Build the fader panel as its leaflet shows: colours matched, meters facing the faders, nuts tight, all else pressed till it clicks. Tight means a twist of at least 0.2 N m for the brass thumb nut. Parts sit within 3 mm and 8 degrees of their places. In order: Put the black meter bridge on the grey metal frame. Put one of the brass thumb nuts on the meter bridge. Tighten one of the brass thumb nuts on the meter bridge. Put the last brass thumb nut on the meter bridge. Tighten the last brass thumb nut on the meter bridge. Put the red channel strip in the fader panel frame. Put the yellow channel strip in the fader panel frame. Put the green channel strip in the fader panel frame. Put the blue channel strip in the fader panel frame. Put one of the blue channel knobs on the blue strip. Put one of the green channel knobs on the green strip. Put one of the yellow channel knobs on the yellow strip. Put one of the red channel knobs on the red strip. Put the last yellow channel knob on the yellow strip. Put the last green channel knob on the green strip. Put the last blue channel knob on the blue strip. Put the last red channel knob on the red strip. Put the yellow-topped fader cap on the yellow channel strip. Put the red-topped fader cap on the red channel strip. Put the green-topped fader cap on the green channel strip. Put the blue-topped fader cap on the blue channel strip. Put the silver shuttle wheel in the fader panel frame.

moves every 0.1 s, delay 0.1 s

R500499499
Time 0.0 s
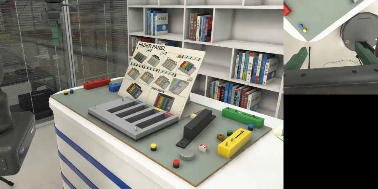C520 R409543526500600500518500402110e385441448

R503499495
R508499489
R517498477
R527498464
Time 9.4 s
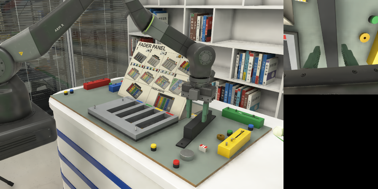C520 R550604459499600500581500441048e476488461

R502516505
R500513502
R499507500
R499501500
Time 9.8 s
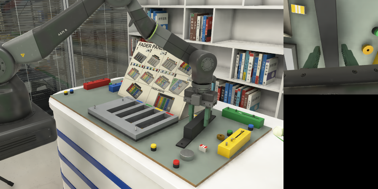C520 R552611462500600500581500441048e479494463

hold
hold
R499499500500500500460
R499499500500500500460
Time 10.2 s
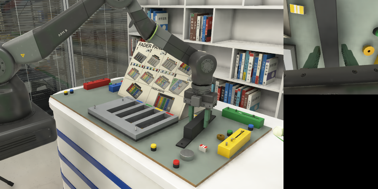C520 R552611462500600500581500441048e480494464

R499499500500500500460
R499499500500500500466
R499497500
R499491500
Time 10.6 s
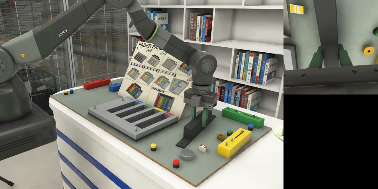C520 R552611462500600500581500441032e480494463

R498482500
R493469501500503499500
R485461502500509500500
R468466505500520500500
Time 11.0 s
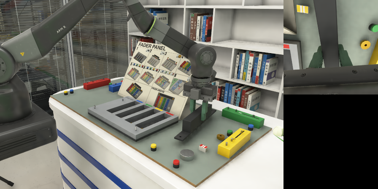C520 R550602462501600500579500438032e477489463

R451478507500530500500
R440487509500536500500
R436492509500539501500
R435495509500541501500
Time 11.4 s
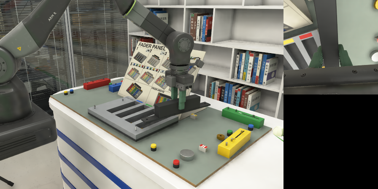C520 R525594466500600500535500406032e460469465

R435495509500541501500
R435495509500540500500
R435495509500540500500
R436495509501541500500
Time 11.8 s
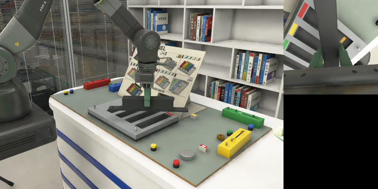C520 R497592470501600499475500403032e445457467

R437496509501540501500
R443501508500536501500
R453508507500530501500
R472513504500518500500
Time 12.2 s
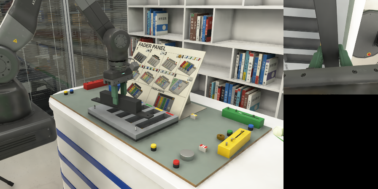C520 R475593473500600500432500427032e434452469

R490514501
R498509500
hold
hold
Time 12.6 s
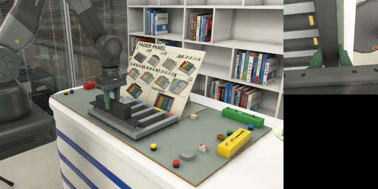C520 R471598474500600500425500434032e436453472

R500499500
R500501500
R500502500
R500503500
R499504499
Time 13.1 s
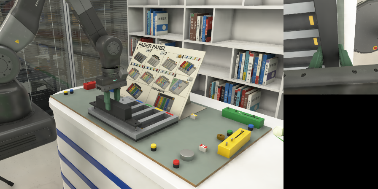C520 R471599474500600500425500434032e437454473

R499505499
R499504500
R499504500
R499504500
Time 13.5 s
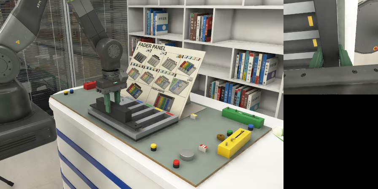C520 R471601474500600500425500434032e439455474

R499504499
R499504500
R499504500
hold
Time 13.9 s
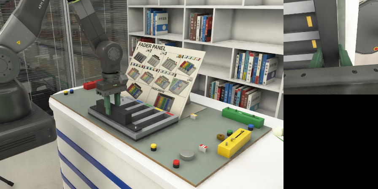C520 R471603474500600500425500434032e441457475

hold
hold
hold
hold
R499499500
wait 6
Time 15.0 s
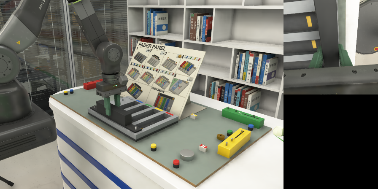C520 R471604474500600500425500434032e441457475

hold
hold
R499499500500500500514
R499499500500500500508
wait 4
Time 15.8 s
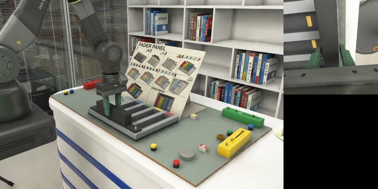C520 R471604474500600500425500434040e441457475

R499497499
R500490499
R501480499
R501469499
R510467496500498500500
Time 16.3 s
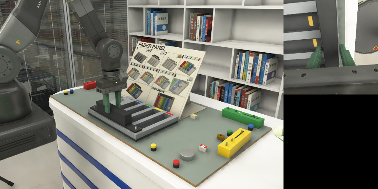C520 R471599474500600500425500434040e437454473

R529473491500493500500
R547483486500489500503
R556493483500487500500
R560499481500486500500
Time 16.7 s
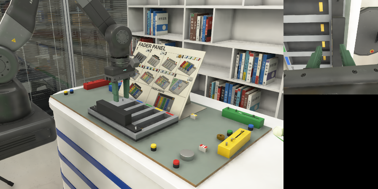C520 R483588470500600500431500427040e434451466

R561500481500486500500
R560500481500486500500
R560500481500486499500
R560499481499486499500
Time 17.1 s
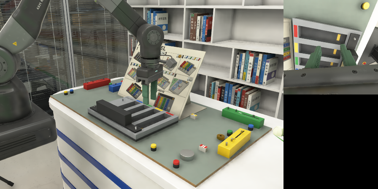C520 R513588461499600501451500413043e453462460

R560499481499486499500
R560499482500486499500
R559499482500486499500
R558502482500486499500
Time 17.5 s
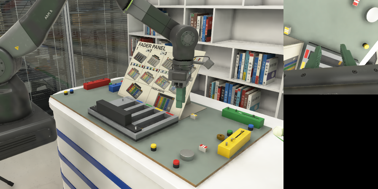C520 R540588453499600500470500404043e468475457

R555507483500487499500
R548515485500489499500
R537525489500491499500
R525532493500494499500
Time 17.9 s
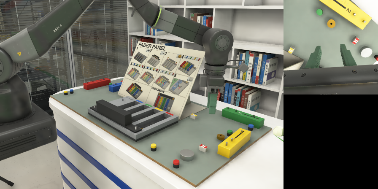C520 R562593446500600500489500401043e481494453

R513535496500497499500
R505531498
R501524500
R500514500
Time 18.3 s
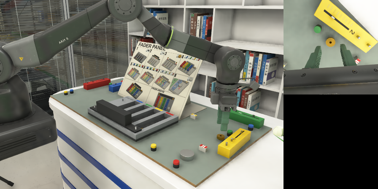C520 R568606444500600500493500400043e486504453

R499506501
hold
R499499500500499500500
hold
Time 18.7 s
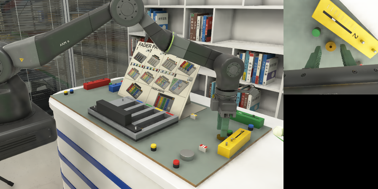C520 R568610444500600500493500400043e487507453

hold
R498504501
R497510501
R497513501499500500500
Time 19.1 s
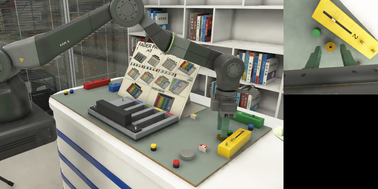C520 R568611444500600500494500400043e487507453

R498511500
R499506500
R500501499500501499460
R499499500500500499460
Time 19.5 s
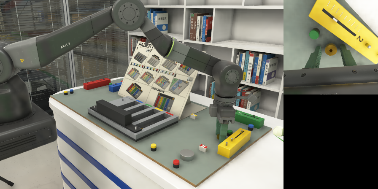C520 R568616444500600499494499400043e488510453

R499498500500500500460
hold
R499499500500500500460
hold
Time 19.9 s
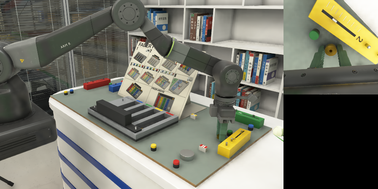C520 R568616444500600499493499400026e488510453

R498498500
R498491500
R497482500500498500500
R485473501500490500500
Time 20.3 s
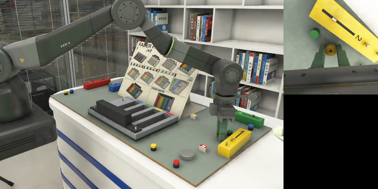C520 R568613444500600499494499400025e488509453

R470470502500480500500
R453475503500468500500
R440485503500459501500
R435490503500455501500
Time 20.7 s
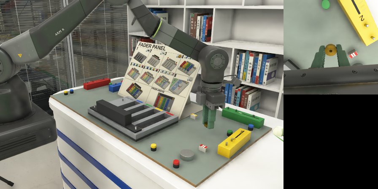C520 R549603445500600500539499408025e476486454

R434491504500455500500
R434491504500454500500
R434490504500454501500
R434490504500454501500
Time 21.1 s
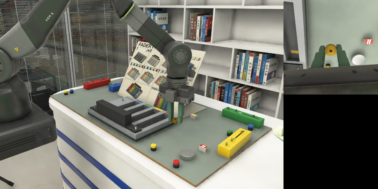C520 R521599447501600500589499454025e462469455

R435492504500455501500
R441498503499459501500
R450504502499466501500
R470511502500479500500
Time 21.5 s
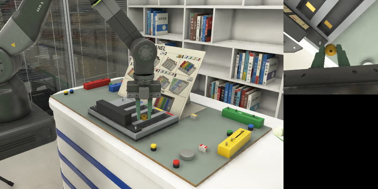C520 R498598448500600500600500507025e452460456

R489514501
R499510500
hold
R499499500500500500500
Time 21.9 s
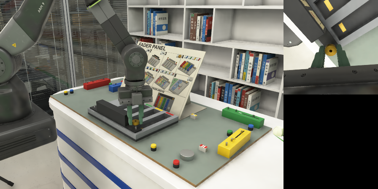C520 R493602448500600500598500519025e453461457

hold
hold
R499501499
R498502498
R498504499
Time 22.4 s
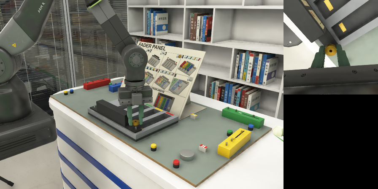C520 R493603448500600500598500520025e453461457

R498505500
R498505500
R499499500
hold
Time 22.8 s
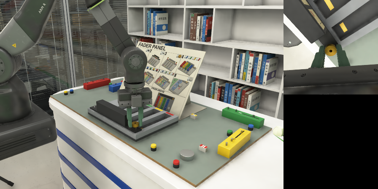C520 R493604448500600500598500519025e454462457

hold
hold
hold
hold
hold
R499500500
R499501500
R499502500
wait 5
R499502501
R500502500
R500502499
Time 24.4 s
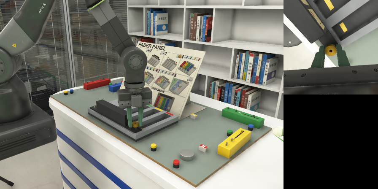C520 R493604448500600500598500519025e454462457

R499502499
hold
R498502499
R497502500
R497502501
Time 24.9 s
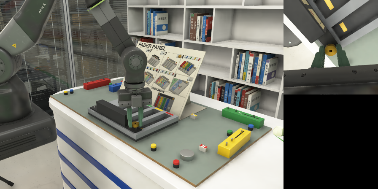C520 R493604448500600500598500520025e454462457

hold
R496502502
R497502502
R498502502
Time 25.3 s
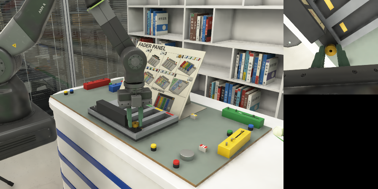C520 R492604448501600500598500519025e454462457

R500502502
R501502501
R502502499
R500502500
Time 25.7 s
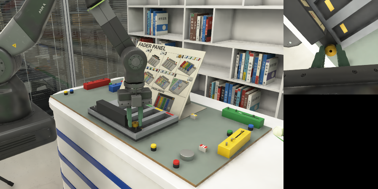C520 R493604448500600500598500519025e454462457

R498502501
hold
R497500501
R498501500
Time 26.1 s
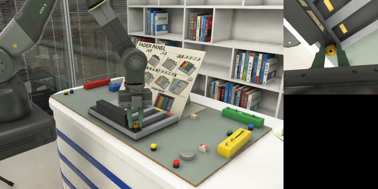C520 R493605448500600500598500519024e455462458

R498502500
R498502500500500500500
R498501500
R498502500
R499503500
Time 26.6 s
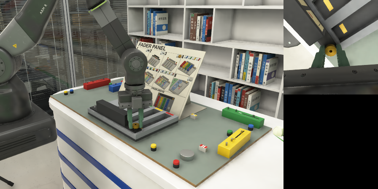C520 R493606448500600500598500520024e455463458

hold
hold
R498502500
R498502500500500501500
hold
R499499500500500500500
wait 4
R499500500500525499500
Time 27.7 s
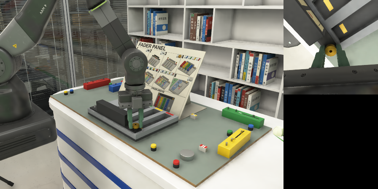C520 R493606448500600500598500520024e455463457

R499501500500549499500
R499501500500558500500
R499501500500559500500
R499501500500559500500
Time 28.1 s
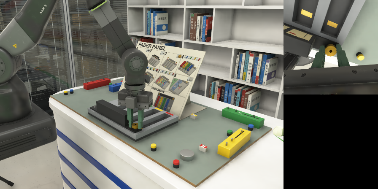C520 R493606448500600500582500443024e455463458

R499501500500559500500
R499501500500560499500
R499501500500560499500
R499501500500559500500
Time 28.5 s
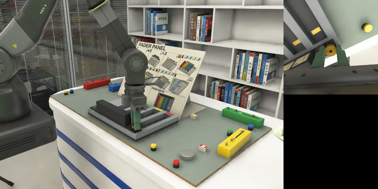C520 R493606448500600500518500402024e455463458

R498501500500559500500
R498501500500559499500
R499501500500559499500
R499501501501559500500
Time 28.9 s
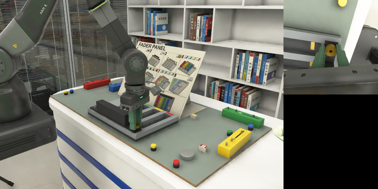C520 R493606448500600499427500431024e455463457

R499502501501559500500
R499502501500559499500
R499502501500560499500
R499502501500560499500
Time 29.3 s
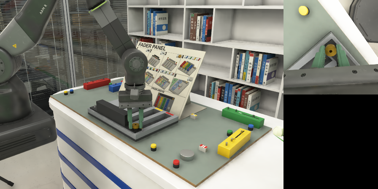C520 R493606448500600500400500502024e456463457

R499502501500559499500
R499502501500559499500
R500502501500555499514
R500502501500535499510
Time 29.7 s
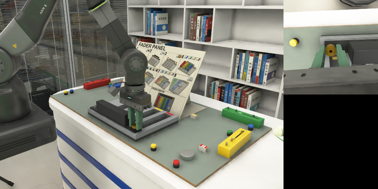C520 R493606448500600500438500579024e456463457

hold
hold
R499500500500496500500
R499499500500477500500
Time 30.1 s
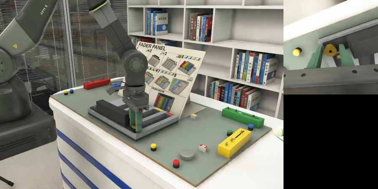C520 R493607448500600500455500589034e456464458

R499499500500456500500
R499499500500446500500
R499499500500444500500
R499499500500444500500
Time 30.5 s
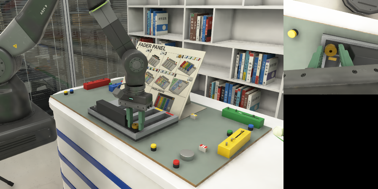C520 R493607448500600500410500544034e456464458

R499499500500444500500
R499499500500444500500
R499499500500444500500
R499499500500444500500
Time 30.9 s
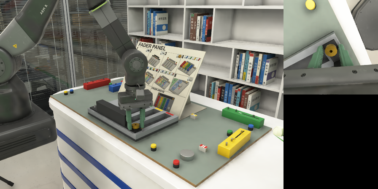C520 R493606448500600500412500452034e456463458

R499499500500444500500
R499499500500444500500
R499499500500444500500
R499499500500444500500
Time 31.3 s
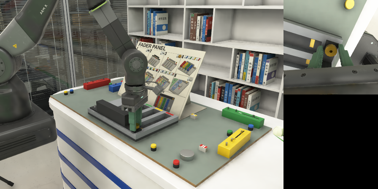C520 R493606448500600500467500405034e456463457

R499499500500444500500
R499499500499444500500
R499499500499444500500
R498499500500444500500
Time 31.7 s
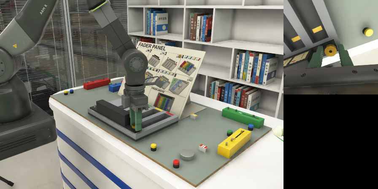C520 R493606448500600500558500419034e456463458

R499499500500444500500
R499499500500444500500
R499499500500444500500
R499499500500444500500
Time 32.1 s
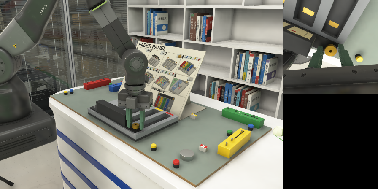C520 R493606448500600500598500479034e456463457

R499499500500444500500
R499499500500444499500
R499499500500444499500
R499499500500444500500
